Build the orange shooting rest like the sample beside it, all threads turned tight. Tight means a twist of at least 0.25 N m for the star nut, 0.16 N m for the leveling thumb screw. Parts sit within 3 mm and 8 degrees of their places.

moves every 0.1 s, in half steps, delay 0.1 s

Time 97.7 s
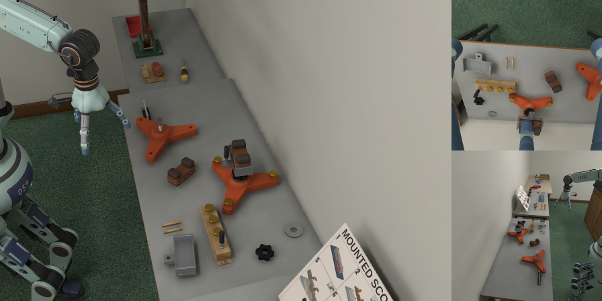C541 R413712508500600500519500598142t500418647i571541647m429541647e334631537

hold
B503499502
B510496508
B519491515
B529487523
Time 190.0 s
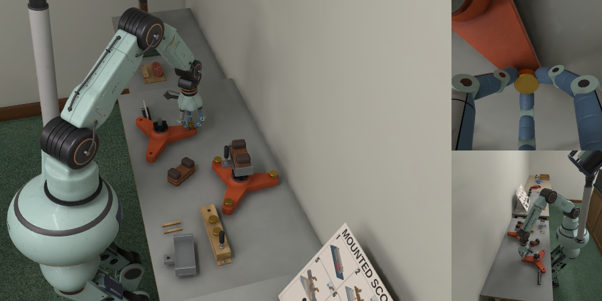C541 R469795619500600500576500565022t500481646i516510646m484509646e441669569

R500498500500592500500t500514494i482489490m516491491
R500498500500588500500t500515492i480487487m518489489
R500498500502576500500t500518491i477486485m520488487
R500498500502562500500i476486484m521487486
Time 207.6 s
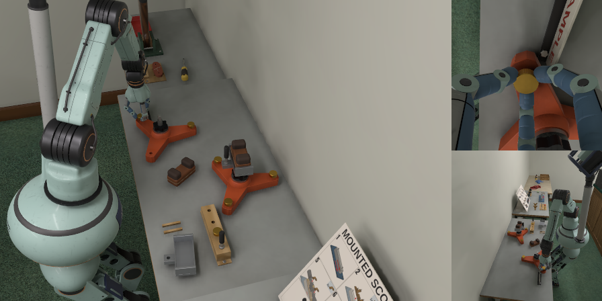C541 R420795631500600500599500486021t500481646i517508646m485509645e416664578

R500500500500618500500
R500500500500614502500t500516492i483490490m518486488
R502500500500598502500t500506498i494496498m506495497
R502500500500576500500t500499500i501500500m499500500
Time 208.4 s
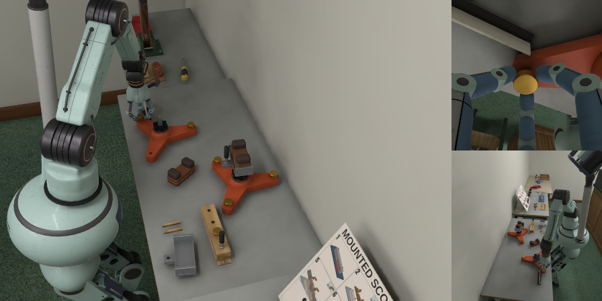C541 R420795631500600500519500402028t500477646i519509646m482511646e416664578

R498494500500470500500
R500490498500442500500m498501500
R500494498500412498500
R500498500500392498500i500501500
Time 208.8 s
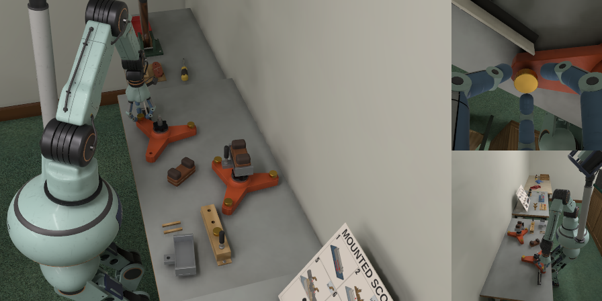C541 R420794631500600500540500408038t500473646i524513646m476514646e416663577

R500500502500384500500
R500500500500382500500
R500500500500380500500
R500500500500382500500
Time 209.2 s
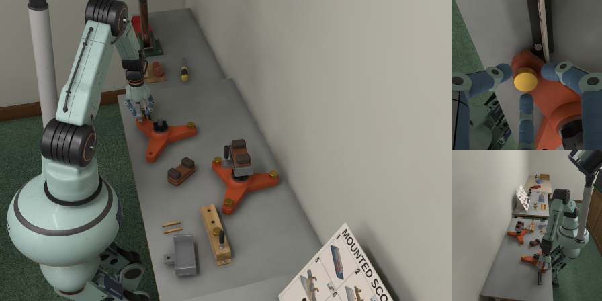C541 R420794631500600500595500468038t500473646i524513646m476514646e416663577

R500500500500382500500
R500500500500382498500
R500500500500382498500
R500500500500380500500
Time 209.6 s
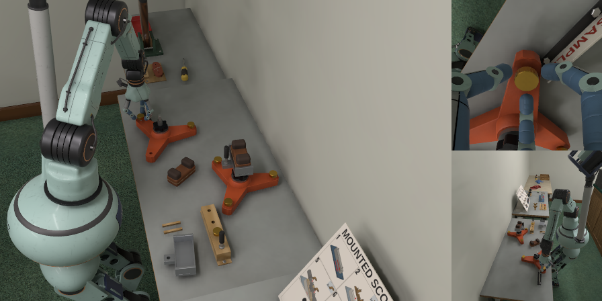C541 R420794631500600500585500553038t500473646i524513646m476514646e416663577

R500500500500382500500
R500500500500384500500
R500500500500382500500
R500500500500380498500
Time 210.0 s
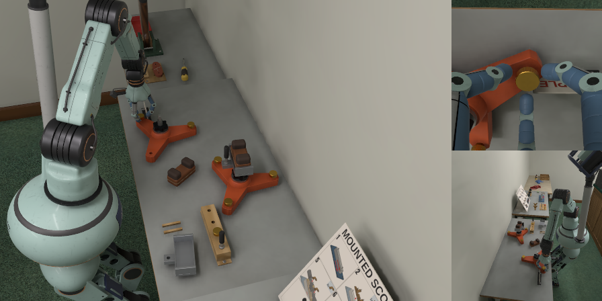C541 R420794631500600500513500599038t500473646i524513646m476514646e416663577

R500500500500380498500
R500500500500382500500
R500500500500382500500
R500500500500380498500
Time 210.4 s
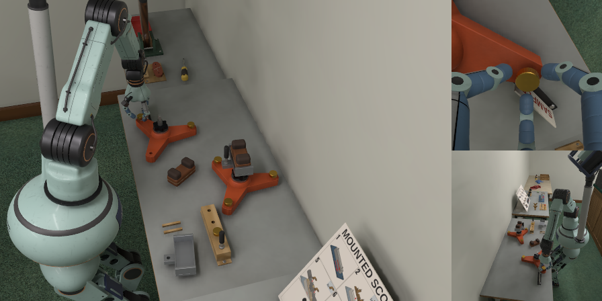C541 R420794631500600500432500573038t500473646i524513646m476514646e416663577

R500500500500382498500
R500500500500382500500
R500500500500382500500
R500500500500380498500
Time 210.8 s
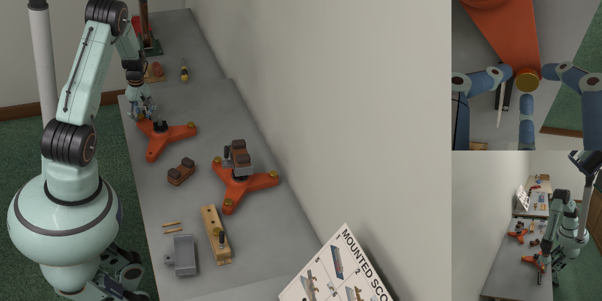C541 R420794631500600500400500494038t500473646i524513646m476514646e416663577

R500500500500380498500
R500502500500386500500t500505500i496498500m505498500
R500504500500402500500t500503500i498499500m502499500
R500502500500424500500t500509497i488493495m512493495
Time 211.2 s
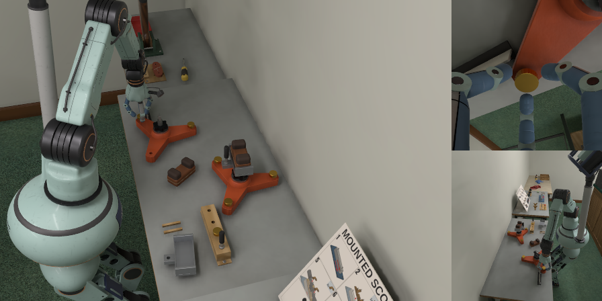C541 R420794631500600500441500419037t500474646i523513646m477513646e416663577

R500502500500456500500t500504500i496498500m504498500
hold
R500500500500498500500t500501500i499499500m503499499
Rt500510495i486492493m515491492
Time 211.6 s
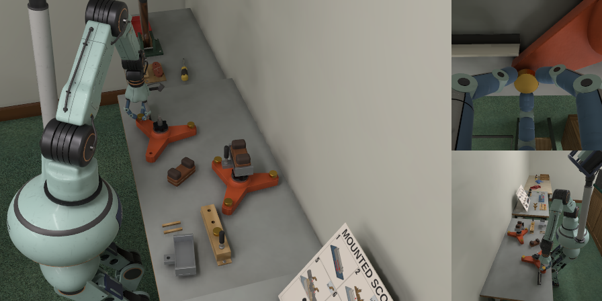C541 R420794631500600500474500404025t500480646i518510646m482511646e416663578

R500500498500504500500t500511494i484491491m517490490
R500500498500530500500t500512494i484491491m517490490
R500500500500560500500t500513494i484492491m518490490
R500500500500588500500
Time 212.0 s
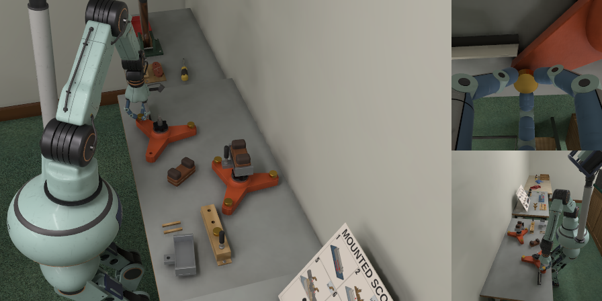C541 R420794631500600500465500406021t500481645i516508645m483509645e416663578

R502498500500608500500
R502498500500616500500t500514493i481491489m520488488
R502500500500620500500t500516491i479489486m523486484
R500500500500620500500t500518490i476487484m525484482
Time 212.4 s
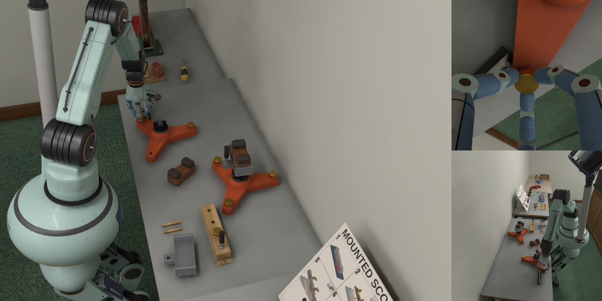C541 R420794631500600500411500454021t500482645i516509645m484510645e416663578

R500498500500620500500
R502498500500618502500
R502498500500618502500
R502498500500620500500
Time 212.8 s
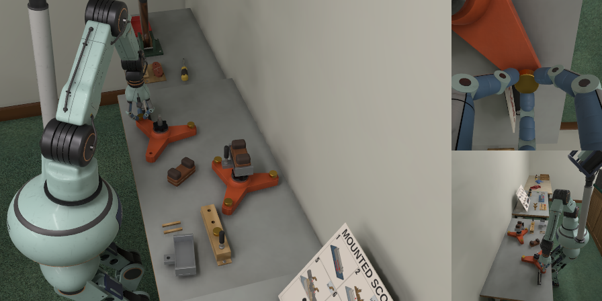C541 R420794631500600500408500540020t500482644i516509645m484510645e416663578

R502498500500620500500
R502498500500618500500
R502498500500618500500
R502498498500620500500
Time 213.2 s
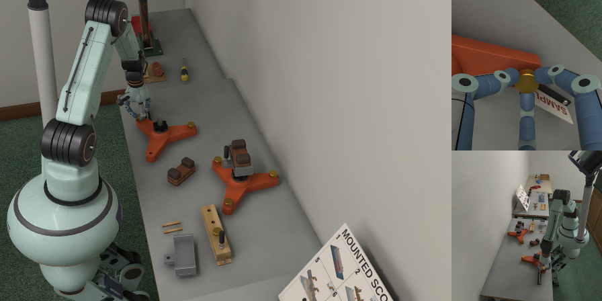C541 R420794631500600500473500596020t500482644i516508645m484510645e416663578

R502498498500620500500i475489484
R502498498500620502500
R502498498500618502500
R502498498500618500500
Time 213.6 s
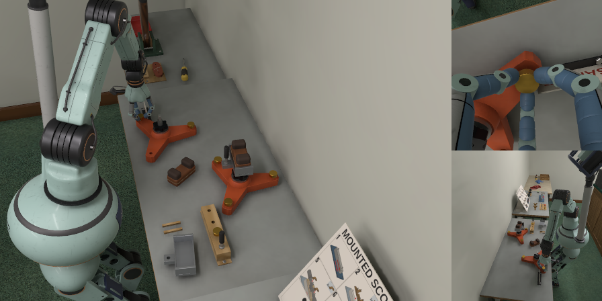C541 R420794631500600500557500582020t500482644i516508645m484510645e416664578

R502498498500620500500
R502498498500620500500
R502498498500618500500
R502498498500620500500
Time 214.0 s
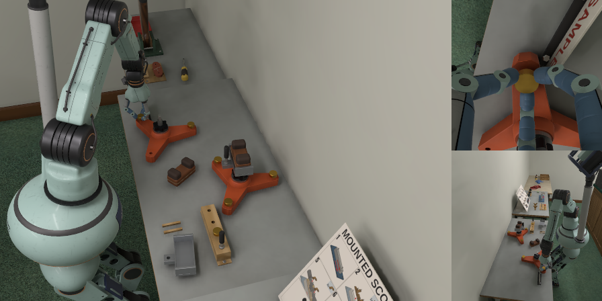C541 R420795631500600500600500508020t500482644i516508645m484510645e416664578

R502498498500618500500i475490485m524484482
R502498498500618500500
R500498498500616500500t500514493i481492490m519487488
R500498498500600500500t500505498i494497497m507496497
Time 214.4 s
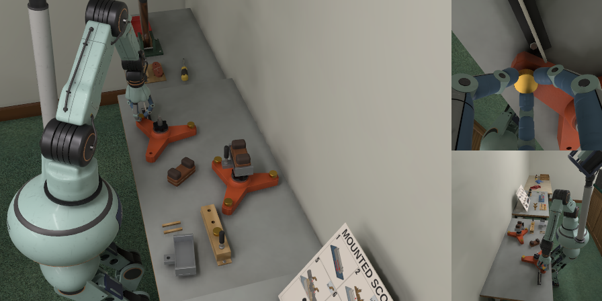C541 R420795631500600500570500428020t500481644i515508645m484509645e416664578

R500498498500578500500t500499500i501500500m500501500
R500500498500544500500t500497500i503502500m498502500
R500500500m498502500
R500500500500502500500
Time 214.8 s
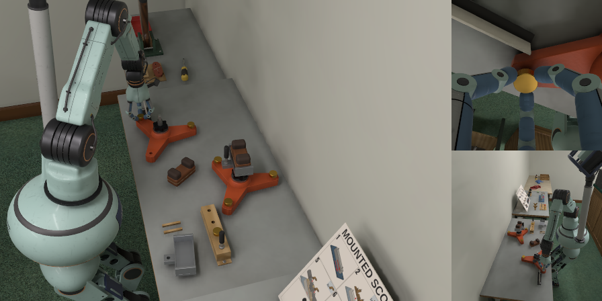C541 R420794631500600500519500402025t500479645i518509645m482510645e416663578

R500500500500496500500
R500498500500470500500t500499500i503502500m498501500
R500496500500440500500
R500496500500412500500t500498501i502501501
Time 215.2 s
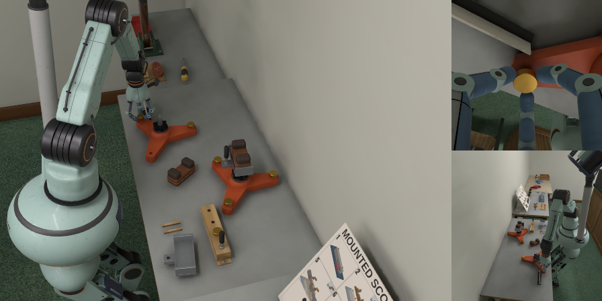C541 R420794631500600500527500404028t500478645i519510645m481512645e416663578

R500498500500392500500t500498501i502501501m498501501
R500500500500384500500t500497501i502501501m498501501
R500500500500382500500i502501501m498501501
R500500500500382500500t500498501
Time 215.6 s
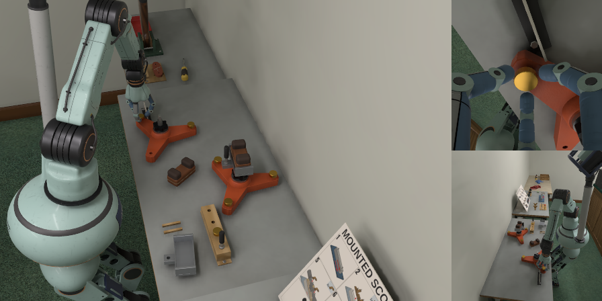C541 R420794631500600500586500448034t500475646i522512646m479513646e416663577

R500500500500382500500i501501501
R502500500500382500500m499500500
R502500500500382500500
R500500500500380500500
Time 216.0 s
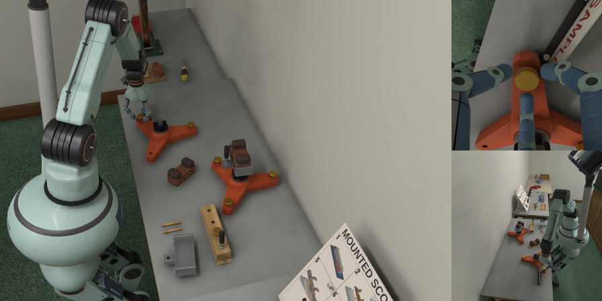C541 R420794631500600500595500533037t500473647i523513647m478513646e416663577

R500500500500382498500
R500500500500382498500
R500500500500380500500
R500500500500380500500
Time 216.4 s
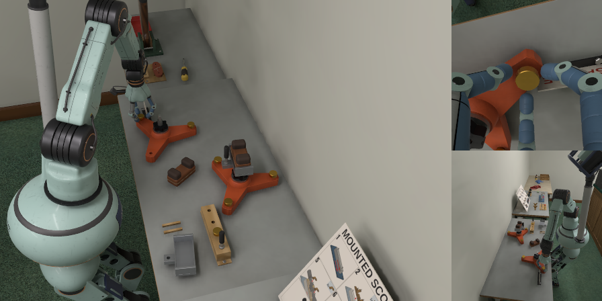C541 R420794631500600500535500594037t500473647i523513647m477513646e416663577

R500500500500382500500
R500500500500382500500
R500500500500382500500
R500500500500382498500
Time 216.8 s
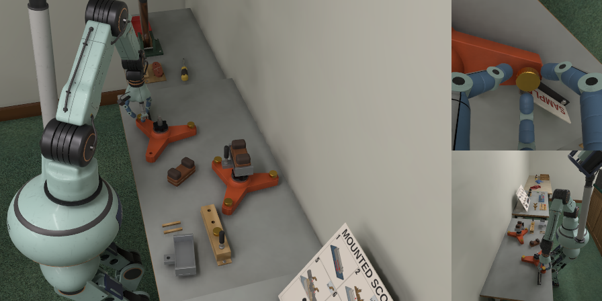C541 R420794631500600500449500586037t500473647i523513647m477513646e416663577

R500500500500382498500
R500500500500382500500
R500500500500382500500
R500500500500380498500
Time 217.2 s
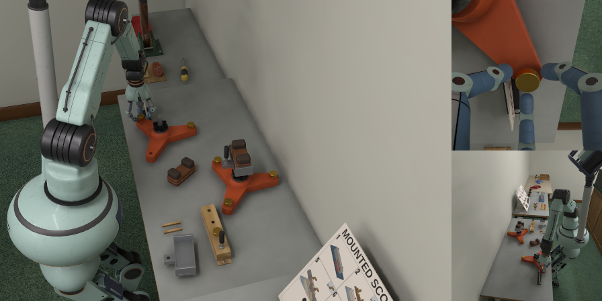C541 R420794631500600500401500516037t500473647i523513647m477513646e416663577

R500500500500380498500
R500500500500382500500
R500502500500386500500t500505500i495497500m504498501
R500504500500402500500m509495501
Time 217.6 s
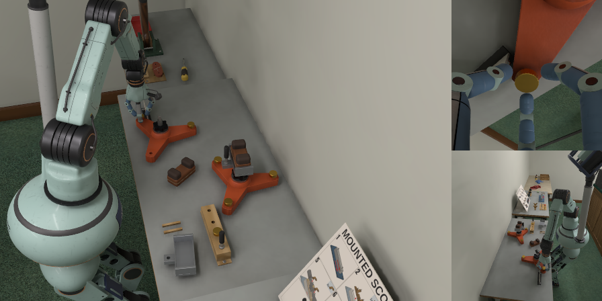C541 R420794631500600500426500433037t500473647i523513647m477513646e416663577

R500504500500424500500t500505500i495497500m506497500
R500502500500458500500t500505500i495497500m506497500
R500500500500484500500t500505500i495498500m501500499
Rt500505498i493496497m509495496
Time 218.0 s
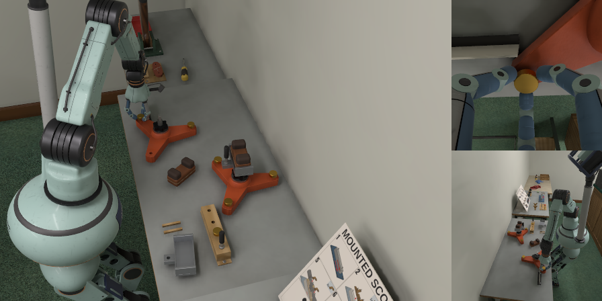C541 R420794631500600500472500404025t500479647i518510647m482510648e416664578

Rt500509495i488493493m516492492
R500500498500506500500
R500500500500530500500t500508496i490494494m515493493
R500500500500560500500t500509496i489494494
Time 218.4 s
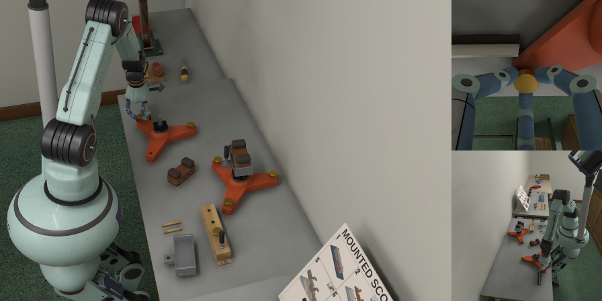C541 R420795631500600500472500404022t500481646i516509646m483509647e416664578

R500498500500588500500t500510496i487494493m516491492
R502498500500608500500t500510495i486494492m516490491
R502500500500618500500t500511495i484494492m517489491
R502500498500618500500t500512494i482493490m519488489
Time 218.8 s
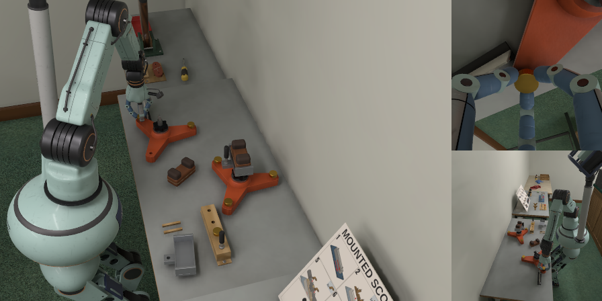C541 R420795631500600500422500437022t500481646i517508646m484510647e416664578

R502498498500618500500t500514493i480491488m521486486
R502498500500618500500t500515492i479490487m523485485
R500498500500620500500i478490487
R502498500500620502500
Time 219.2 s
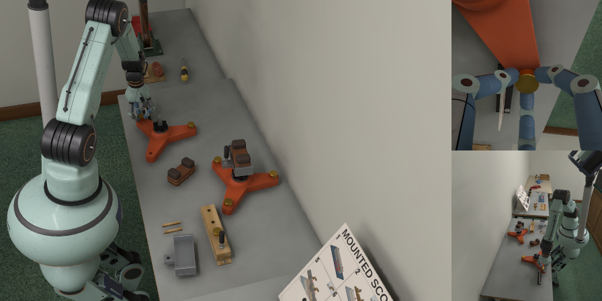C541 R420795631500600500402500519021t500482645i516509646m484510647e416664578

R502498500500618502500t500516492i477490486m523484484
R502498500500618500500
R502498500500620500500
R502498500500620502500
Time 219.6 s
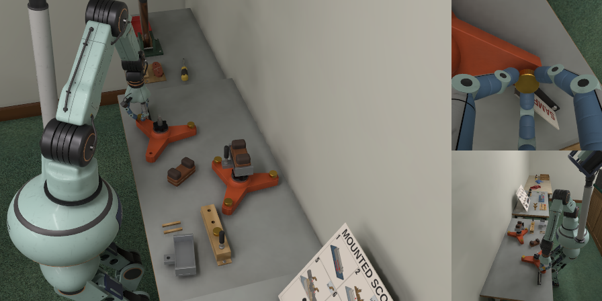C541 R420795631500600500453500588021t500482645i516509646m484510646e416664578

R502498500500618502500
R502498498500620500500
R502498498500618500500
R502498498500618500500i475490485
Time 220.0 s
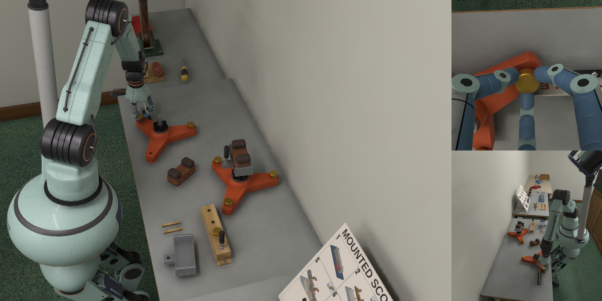C541 R420795631500600500539500592021t500482645i517508646m484510646e416664578

R502498498500618502500
R502498498500620502500
R502498498500620500500
R502498498500618500500
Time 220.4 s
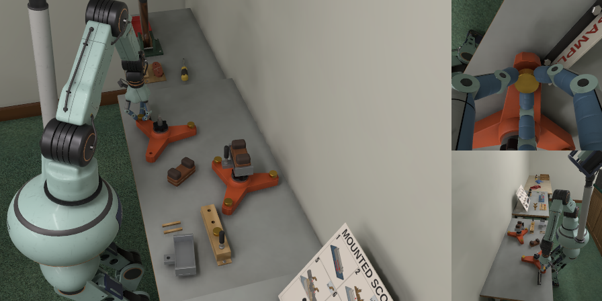C541 R420795631500600500596500528021t500481646i517508646m484509646e416664578

R502498498500618500500i476492486m523484485
R502498498500620500500
R500498498500620500500
R500498498500616500500t500513493i482493490m518488489
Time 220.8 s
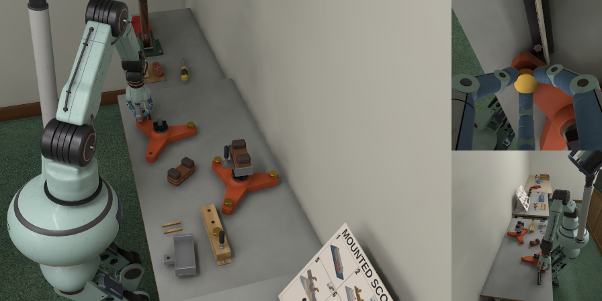C541 R420795631500600500583500444021t500481646i516508646m483508646e416664578

R500498498500600500500t500505498i494498497m507496497
R500498498500576500500t500499500i501500500m499501500
R500498500500544500500t500497500i503502500m498502500
R500500500500516500500t500495500i504503500m496502500
